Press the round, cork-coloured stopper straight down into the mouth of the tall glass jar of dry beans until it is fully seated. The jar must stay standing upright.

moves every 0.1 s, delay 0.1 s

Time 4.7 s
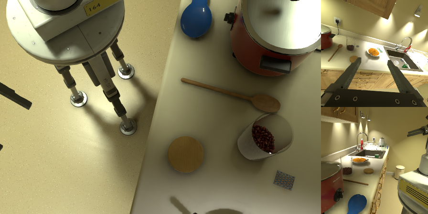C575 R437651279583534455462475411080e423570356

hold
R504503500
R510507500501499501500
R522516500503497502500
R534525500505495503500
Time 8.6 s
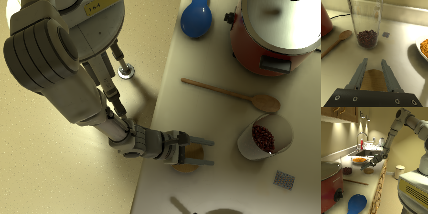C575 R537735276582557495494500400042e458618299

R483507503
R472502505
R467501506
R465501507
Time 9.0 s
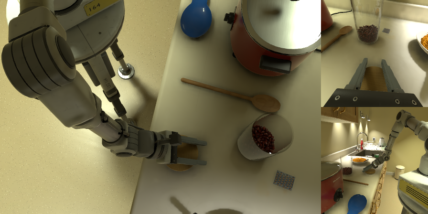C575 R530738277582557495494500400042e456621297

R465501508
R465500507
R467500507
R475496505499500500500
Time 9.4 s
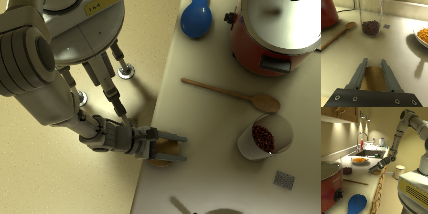C575 R517738280582557495494500400042e449619297

R485491503497499500500
R494483501494497498500
R497479500490496497500
R494482499487496496500
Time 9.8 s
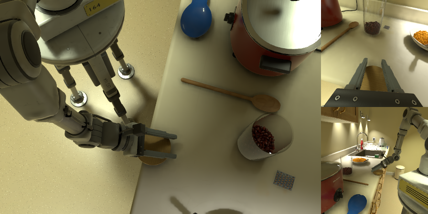C575 R511733281583556493496494400042e445615298

R489490499485495496500
R485496499483494496500
R482497499482494495500
R482497499481494494500
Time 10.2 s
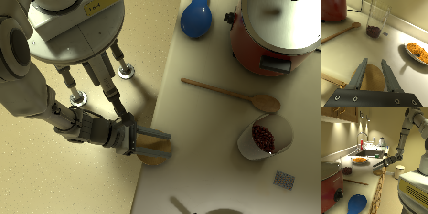C575 R507729281586549488502473404042e441614298

R481497500481493494500
R482497500481493495500
R481497500481493495500
R482497501481493494500
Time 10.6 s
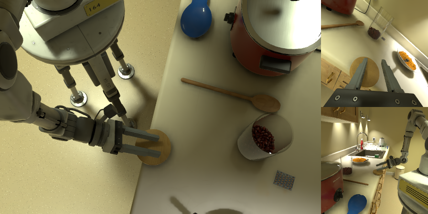C575 R500728281591539485507449414042e435618296

R481497500480494494500
R481497500480494494500
R482497500481494495500
R482497501481493495500
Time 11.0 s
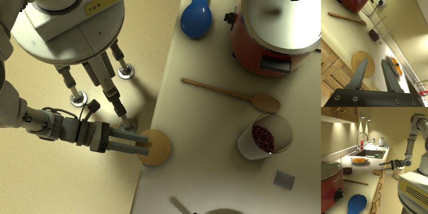C575 R492727281595527484509428431042e428624294

R482497502481493495500
R482499501480493494500
R484503501481493494500
R486508501481494494500
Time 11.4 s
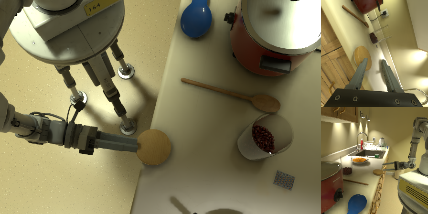C575 R485726281598517487509412454042e421629293

R488512501481494494510
R491517501480494495500
R493521502481493495500
R495522502483494495500
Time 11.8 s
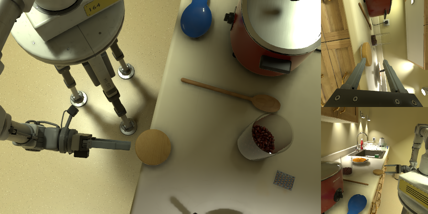C575 R481732282600507493505402479052e416640291

R496519501486495496500
R497514501490497497500
R498509501493498498500
R499505500496499499500
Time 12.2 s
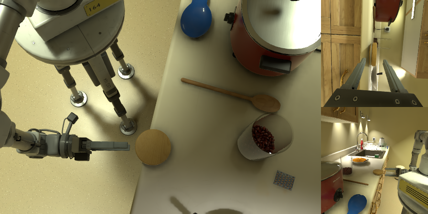C575 R479738282600500498500400497052e414652290

R500503500
hold
hold
hold
R505500500
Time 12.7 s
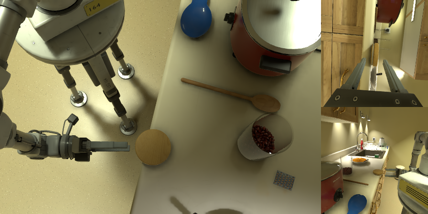C575 R479739282600500499500400499052e414655290

R511500499499500500500
R517500499
R518501499
R516501499500500501500
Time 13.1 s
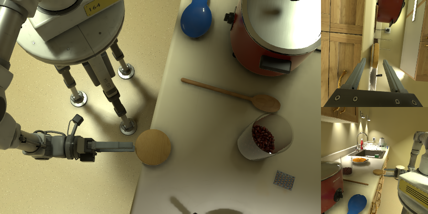C575 R484739282600500499500400500052e415655290

R512501499
R508500499
R505500500
hold
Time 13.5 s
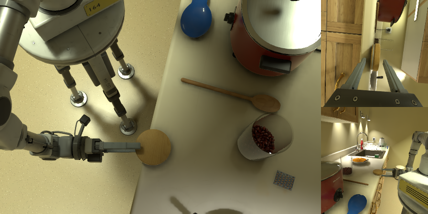C575 R488740282600500499500400500052e418655289

hold
R500500500500500500460
R500500500500500500460
R500500500500500500460
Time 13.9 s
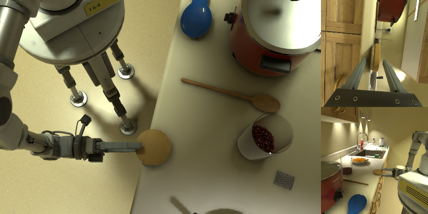C575 R488740282600500499500400500044e418655289

R500500500500500500464
hold
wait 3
R499494500
R501485500
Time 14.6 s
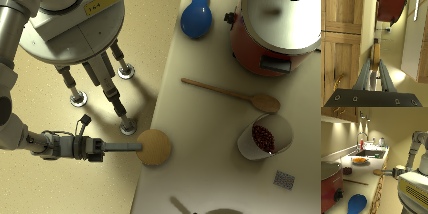C575 R488739282600500499500400500024e418655289

R508473500500500502500
R517465501500500504500
R527460502500501506500
R534459502500501507500
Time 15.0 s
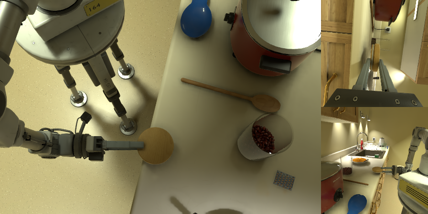C575 R491731282600503499503400500024e420644290

R538459502500501508500
R540459502500501508500e531442518
R539459502501501509500e531443523
R540458502501502509500
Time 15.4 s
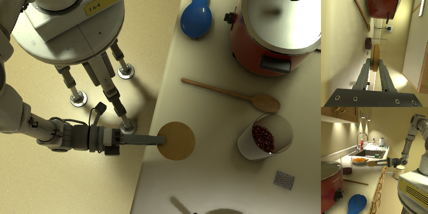C575 R505715283599514497514401500024e429622294

R539459502500502509500
R539459502500501508500
R540460502501501508500
R542462502501502509500
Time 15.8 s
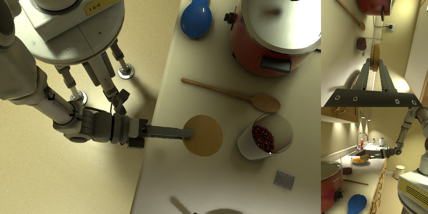C575 R521699284596526495526403499024e440601306

R545466503500502510500
R547470503500502510500
R550479502500502511500
R551488502501502511500
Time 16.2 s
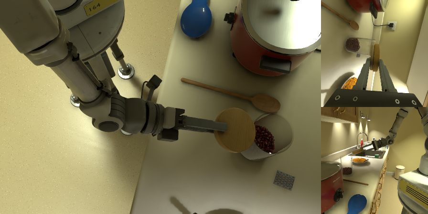C575 R538685284592538493538408497024e449588321

R547496502501502509500
R540501501500502508500
R529503501500501506500
R520503501500500504500
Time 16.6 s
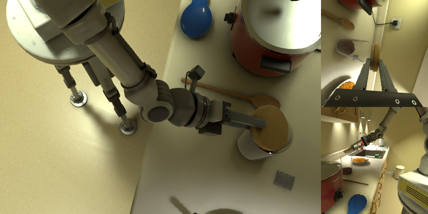C575 R556683285586550492550414495024e458586326

R511502500500500502500
R506501500
hold
hold
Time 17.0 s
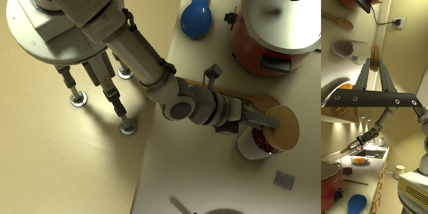C575 R562684286584554491554416495024e461587326

R500500500
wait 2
R501506499
R503511499501500500500
R504515499
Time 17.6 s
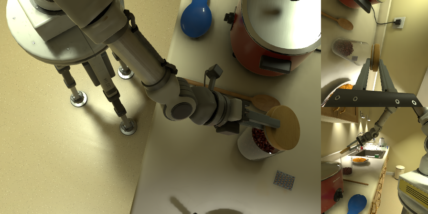C575 R562685285584554491554416495024e461588325

R504513499
R502510499500501500500
R501506500500501501526
hold
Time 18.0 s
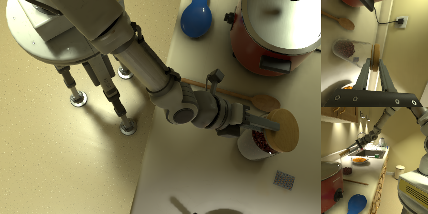C575 R564690285584554491554416494026e464591323

hold
R500500500
R500501500
R498504500
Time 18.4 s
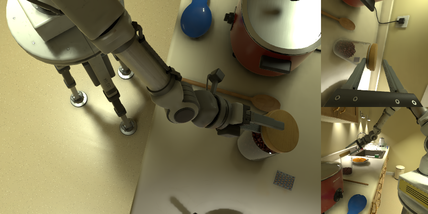C575 R564690285583555491554416494050e464591323

R495507500
R492509501
R491508501
R490506501
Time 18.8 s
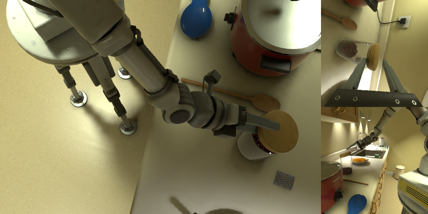C575 R562693285583555491554416494050e464592322

R489503501
R488501501
R489499501500500500460
R492495501500500500460
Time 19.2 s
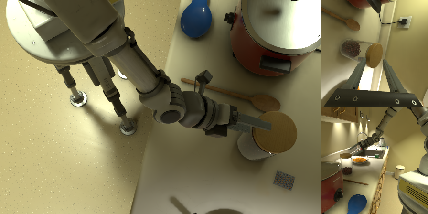C575 R557694286583555491554416494050e463591322

R495490501500500500460
R497490501500500500464
R497494500
hold
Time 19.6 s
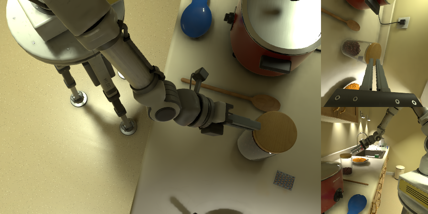C575 R555691286583555491554416494000e461589324

hold
R500500500
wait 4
R506500499
R514500498500499499500
R526501498
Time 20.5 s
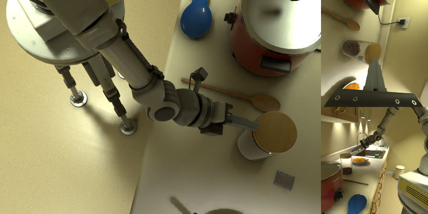C575 R556690286583555491554416494000e460589324

R532502497
R531505497
R523508497
R512511498
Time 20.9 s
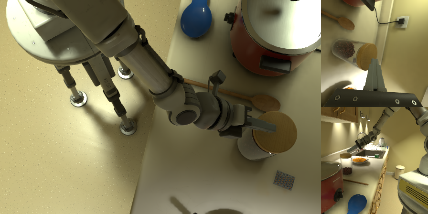C575 R566691285584554492554416494000e466593322

R505513500
R501511500
R501509500e501506494
R500509500
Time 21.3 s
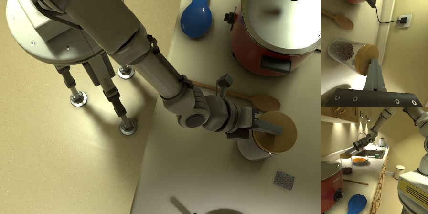C575 R570695285584554492553416495000e469596319

R501511499
R501513499
R501514500
hold
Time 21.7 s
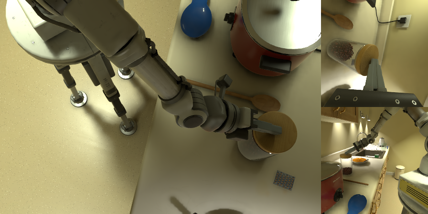C575 R570695284585552492552415495000e469597318

hold
hold
R502509500
R501503500501500504500
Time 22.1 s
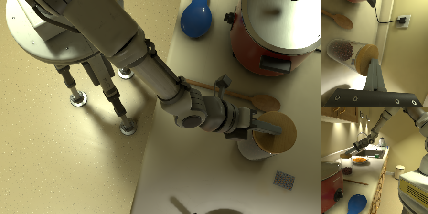C575 R570695284585552492552414495000e469597318

R501494500501500504500
R499486500500500504540
R491481501500500502540
R480484502500500501540
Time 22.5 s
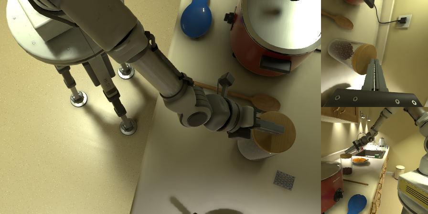C575 R569692284583556492555417495009e467595320

R469488503501500501540
R463490503500500501540
R464491504500500500535
R470493503
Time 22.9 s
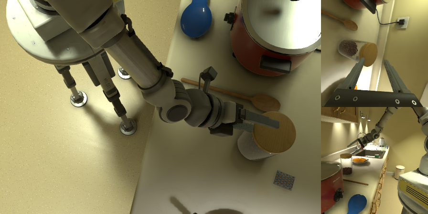C575 R557687286582556492556417494067e461588324

R480496502
R487498501
R492498501
R495499501
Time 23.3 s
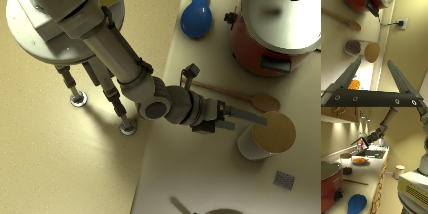C575 R550685286582556492556417494080e456585327

hold
hold
hold
hold
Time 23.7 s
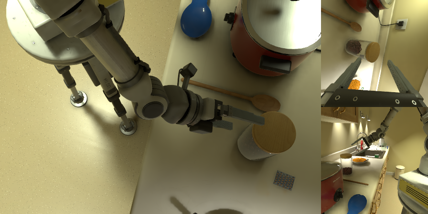C575 R549685287582556492556417494080e455584328

R500500500
hold
hold
hold
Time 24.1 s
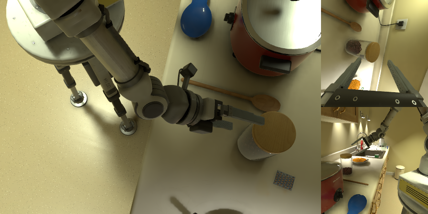C575 R549685287582556492556417494080e455584328

hold
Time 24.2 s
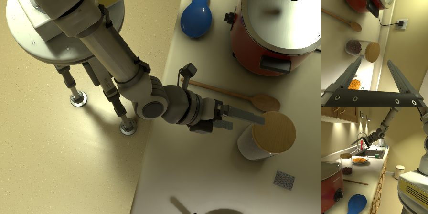C575 R549685287582556492556417494080e455584328

hold
hold
hold
hold
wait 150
done
